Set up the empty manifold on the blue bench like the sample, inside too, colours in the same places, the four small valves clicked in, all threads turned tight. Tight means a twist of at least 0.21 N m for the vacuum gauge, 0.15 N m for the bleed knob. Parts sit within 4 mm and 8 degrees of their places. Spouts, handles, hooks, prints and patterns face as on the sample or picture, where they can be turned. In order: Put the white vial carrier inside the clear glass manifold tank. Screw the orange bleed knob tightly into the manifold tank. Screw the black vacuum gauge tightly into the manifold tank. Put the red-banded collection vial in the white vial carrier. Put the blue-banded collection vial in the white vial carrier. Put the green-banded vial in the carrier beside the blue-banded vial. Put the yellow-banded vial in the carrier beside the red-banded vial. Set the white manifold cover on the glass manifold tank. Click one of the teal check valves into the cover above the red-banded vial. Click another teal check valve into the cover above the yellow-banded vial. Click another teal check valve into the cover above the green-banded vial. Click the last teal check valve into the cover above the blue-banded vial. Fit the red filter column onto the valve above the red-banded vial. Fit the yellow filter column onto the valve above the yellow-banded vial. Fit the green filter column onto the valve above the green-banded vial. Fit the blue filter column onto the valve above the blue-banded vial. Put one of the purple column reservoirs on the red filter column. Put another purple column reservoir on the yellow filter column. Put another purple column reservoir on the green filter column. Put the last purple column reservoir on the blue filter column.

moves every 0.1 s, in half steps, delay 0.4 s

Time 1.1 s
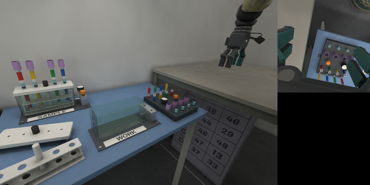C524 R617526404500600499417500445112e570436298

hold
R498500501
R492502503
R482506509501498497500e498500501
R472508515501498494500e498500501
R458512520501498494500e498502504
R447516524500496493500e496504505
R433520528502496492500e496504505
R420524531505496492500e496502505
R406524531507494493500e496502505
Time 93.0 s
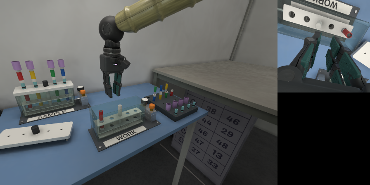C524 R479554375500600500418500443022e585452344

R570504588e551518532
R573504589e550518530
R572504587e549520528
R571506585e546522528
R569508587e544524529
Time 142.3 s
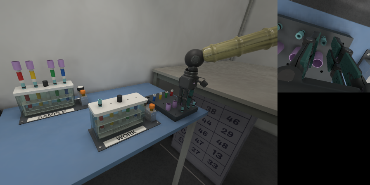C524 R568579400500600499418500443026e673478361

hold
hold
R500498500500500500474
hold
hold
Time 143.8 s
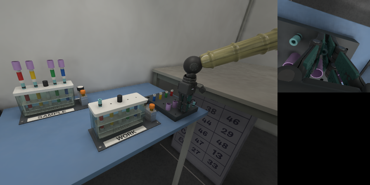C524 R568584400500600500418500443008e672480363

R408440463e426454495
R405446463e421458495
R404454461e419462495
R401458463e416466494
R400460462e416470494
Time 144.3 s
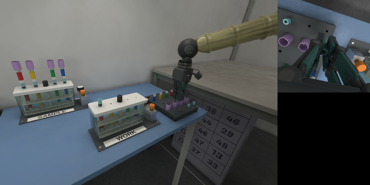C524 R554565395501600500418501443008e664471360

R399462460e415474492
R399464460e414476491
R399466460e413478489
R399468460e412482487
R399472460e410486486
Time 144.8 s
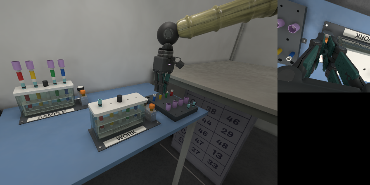C524 R528553384501600500418501443008e641460358

R397476461e409492484
R397482461e409496484
R402492460e410500486
R416508465e421504488
R436524474
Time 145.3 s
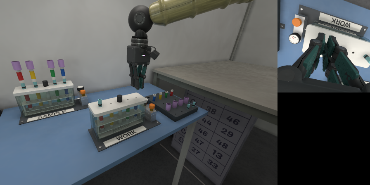C524 R500544374501600500418501443008e616455354

R463542486
R486554497
R498552501
R501534502
R502516499e501508509
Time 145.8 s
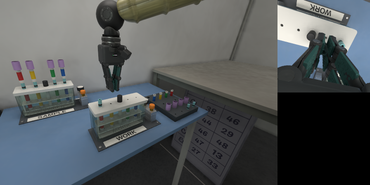C524 R478546365501600500418501443008e593455351

hold
hold
hold
R499500498
R499502498
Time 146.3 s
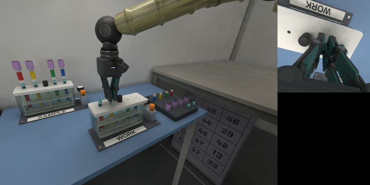C524 R477555365500600500418500443008e589458352

R500506500
R500508500
R500508500
R502508499
R501508497
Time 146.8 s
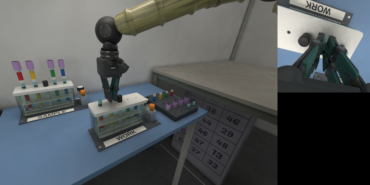C524 R477556365500600500418500443008e589458353

R499508498
R500510500
R500510500
R500508500
R500508500
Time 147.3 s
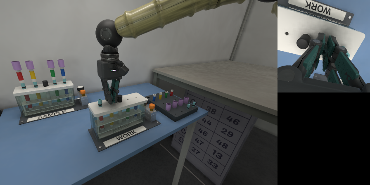C524 R477558365500600500418500443008e589458353

hold
hold
R500520500
R498530501
R498536504
R498544504
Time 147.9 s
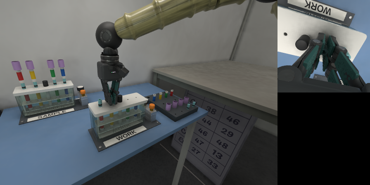C524 R477559365500600500418500443008e588459353

hold
R498542504
R498524501e499510510
R500508500
R502504499
hold
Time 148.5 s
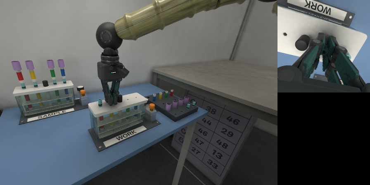C524 R477559365499600501418500443008e588459353

hold
R500502500499500498518
hold
hold
hold
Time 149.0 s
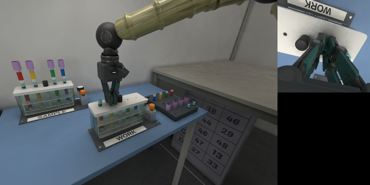C524 R477559365500600501418500443008e588459353

R499490498
R499472498
R502450499
R506434501
R519436507e535486495
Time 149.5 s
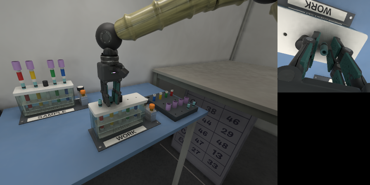C524 R477560365500600500418500443026e588459354

R538450516
R563470529
R585486536e583494511
R596498539e594502518
R602508542500500500500e596506517
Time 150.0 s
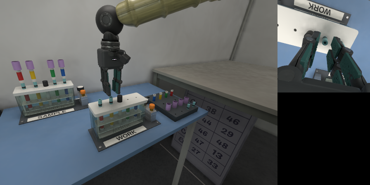C524 R479547365500600500418500443026e593455351

R603516544e595510516
R603520544e594514514
R602522545e593518512
R602524545e589520510
R601526543e591524509
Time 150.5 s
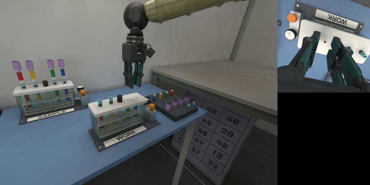C524 R501543375500600500418500443026e615455354

R601528543e590528507
R601530543e589530505
R601530543e587534502
R599532541e585538500
R599534541e584542499
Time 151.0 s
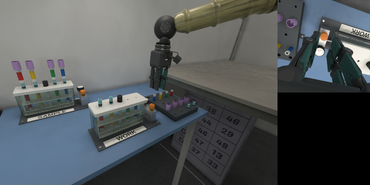C524 R529550387499600500418499443026e641460358

R598538542e582544498
R594544540e577546498
R587550537e568546499
R575552533e557544500
R553554523e538538504
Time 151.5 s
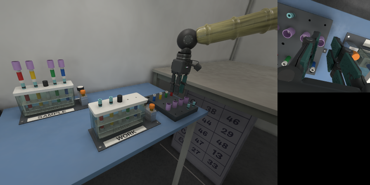C524 R556559398499600500418499443026e666470359

R527558513e515526509
R509558504e500518514
R502558499e494514516
R500548500e492510514
R500532500e494508509
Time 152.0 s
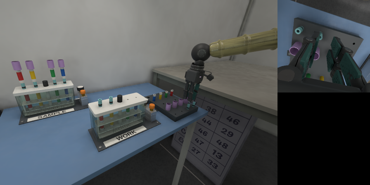C524 R578572407499600499418499443026e683483359

R497514499e498504504
R499504498
hold
hold
hold
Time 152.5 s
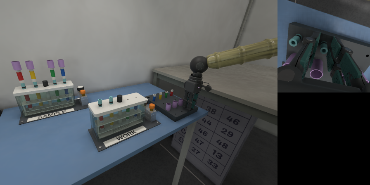C524 R579586408500600499418500443026e682487362

R499498498500500500474
hold
hold
hold
hold
hold
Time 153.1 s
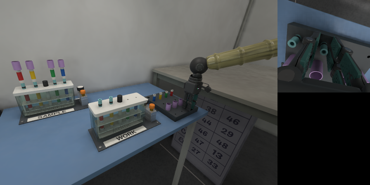C524 R579587408500600500418500443023e682487363

R499494498
R499482498
R496468498
R492458498
R477452491e489480493
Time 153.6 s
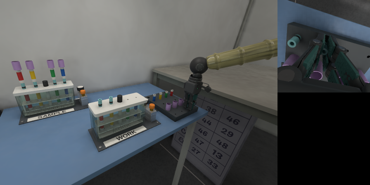C524 R579587408500600500418500443008e682487363

R456448483e470470498
R435448475e451460500
R417448470e436454503
R409450465e426452502
R407450464e422454500
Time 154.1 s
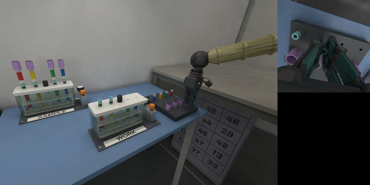C524 R577578407500600500418500443008e682484360

R403452462e419458499
R400456462e417462500
R399458464e416464499
R399458464e414466495
R400460462e415470492
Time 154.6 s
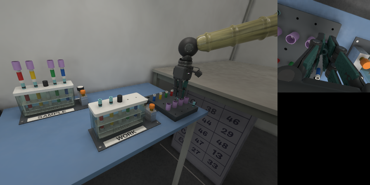C524 R556564399501600500418501443008e663471361

R399464460e415474492
R400468462e412478492
R399470464e413482489
R404476464e415488490
R412484466e421492491
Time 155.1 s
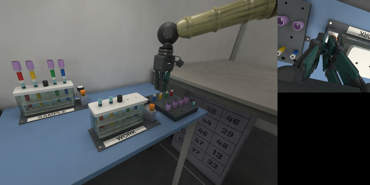C524 R529552389501600500418501443008e639461359

R425496472e432496493
R439510479e444500498
R461526487e462506503
R484542494e479510508
R497544499e490512511
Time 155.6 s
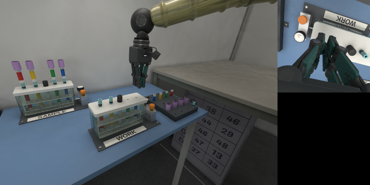C524 R502545379501600500418501443008e616457356

R502532499
R501516497
R500506500
hold
R500500500
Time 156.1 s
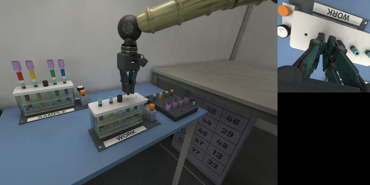C524 R493553376500600500418500443008e606458357

hold
R499500498
R499506498
R499510498
R500510500
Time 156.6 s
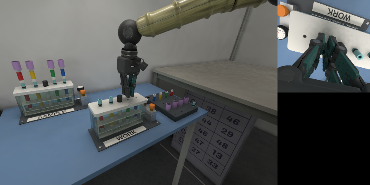C524 R493555376500600500418500443008e605459358

R500508500
R500508500
R499508498
R499508498
R499508498
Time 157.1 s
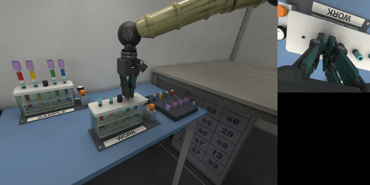C524 R493557376500600500418500443008e605459358

R500508500
R500508500
hold
hold
R500520500
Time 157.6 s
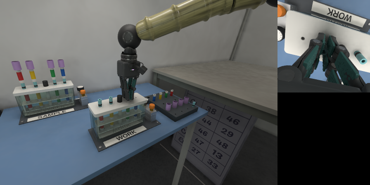C524 R493559376500600500418500443008e604459358

R498530501
R499538503
R498542504e492516514
R498544504
R498540504
R498524501
R500506500
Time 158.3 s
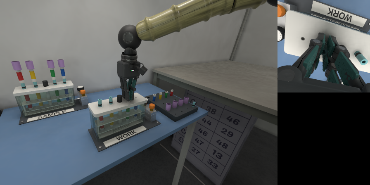C524 R493559376500600501418500443008e603459358

R500502500
hold
R499502498
hold
R500500500
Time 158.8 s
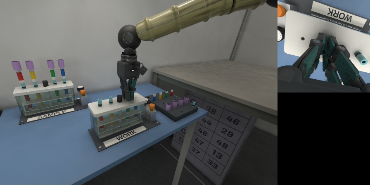C524 R493559376500600500418500443008e604460358

hold
hold
hold
R500500500500500500518
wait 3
R499498498
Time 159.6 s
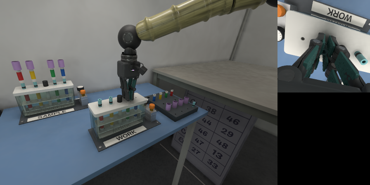C524 R493559376500600500418500443008e604459358

R499484498
R501466497
R503448498
R507436503e520488490
R524442511e535492495
R544460517
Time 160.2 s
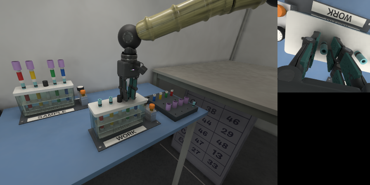C524 R493558376500600500418500443026e604459358

R564478526
R580492532e575504507
R591504539e586512512
R599512541e592516510
R602518542e592520508
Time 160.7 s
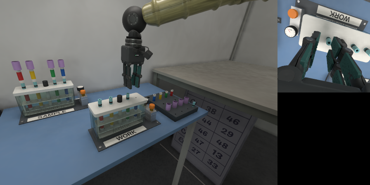C524 R498544378500600500418500443026e612456355

R601522540e591524506
R602526542e589526505
R602528542e589530505
R601528540e588534504
R601532540e585538500
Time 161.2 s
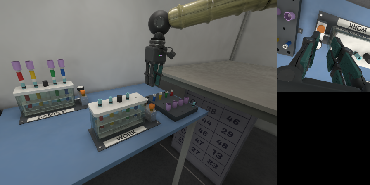C524 R523546388499600500418499443026e636459358

R599534541e583540500
R598536540e582544498
R599536541e579546495
R598540540e577550494
R593542538e571550496
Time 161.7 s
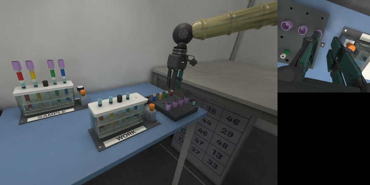C524 R551554399499600500418499443026e661468359

R585544536e563550495
R571546531e552546496
R557548523e539540499
R536550515e524530504
R514550508e507518507
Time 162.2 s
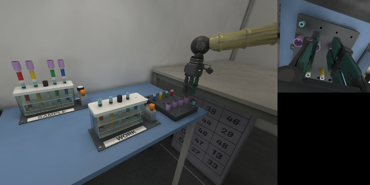C524 R577565410499600499418499443026e683482358

R504548502e498514511
R500546500e496512512
R499536498e496510509
R499524498
R499512498
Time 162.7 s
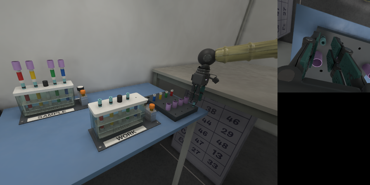C524 R590578415499600499418499443026e692492358

hold
hold
R499498498500500500474
hold
hold
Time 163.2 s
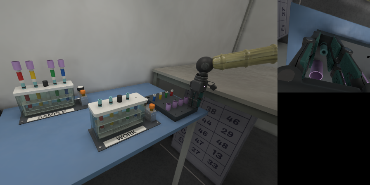C524 R591587415500600500418500443026e692494360

hold
hold
R500490500
R497476499
R493454497
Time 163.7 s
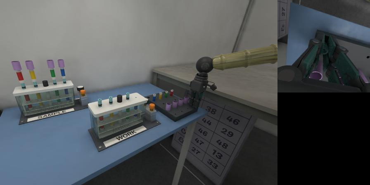C524 R591587415500600500418500443009e692494360

R484436494e495478489
R464432485e478468495
R440440476e456454502
R419448469e438446506
R407454464e427446508
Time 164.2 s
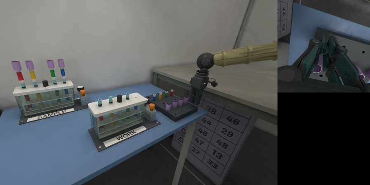C524 R590580415500600500418500443009e691492359

R400460462e420448508
R397466461e417452507
R397470461e415456509
R396472459e414460507
R393476459e411464505
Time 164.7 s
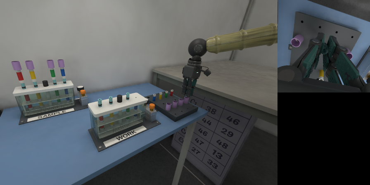C524 R571565408501600500418501443009e679480359

R393478461e409468503
R394480460e409472503
R396482459e408474501
R396484459e409478498
R397486461e410484496
